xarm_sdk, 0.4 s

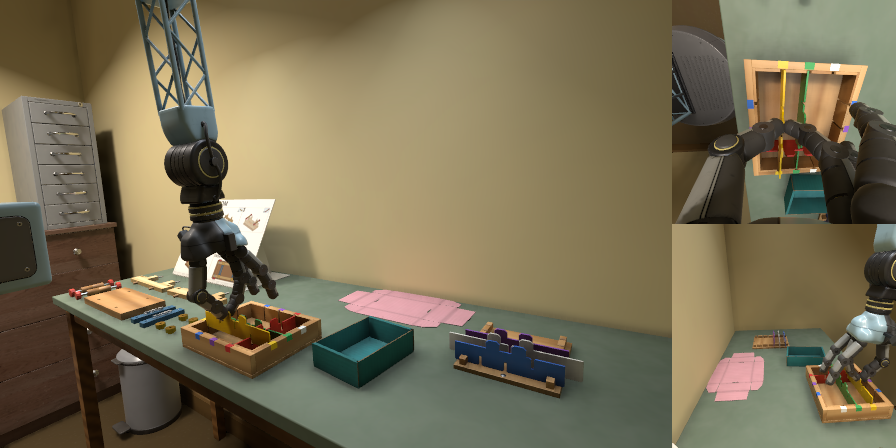R 483 27 885, 11 -1 -99, 99 -8 11, 0, tips 0 -12 175, 30 94 176, 0 9 178, -30 95 176. Base. Camera 47 -538 1122, 82 56 -13, 55 -83 -5
arm.set_servo_cartesian([482.6, 26.9, 884.8, 173.8, 0.1, 85.4])
arm.set_gripper_position(0)
arm.move_thumb(0.0, -11.7, 174.9)
arm.move_index(30.3, 94.3, 176.5)
arm.move_middle(0.0, 8.5, 177.7)
arm.move_ring(-30.3, 95.1, 175.9)
base.move(0.0, 0.0, 0.0)

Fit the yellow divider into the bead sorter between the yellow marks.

arm.set_servo_cartesian([482.6, 27.8, 874.1, 173.5, -0.2, 85.3])
arm.move_thumb(0.0, 0.2, 169.0)
arm.move_index(30.3, 94.2, 176.5)
arm.move_middle(0.0, -12.4, 166.7)
arm.move_ring(-30.3, 94.7, 176.1)
base.move(0.1, 0.0, 0.0)
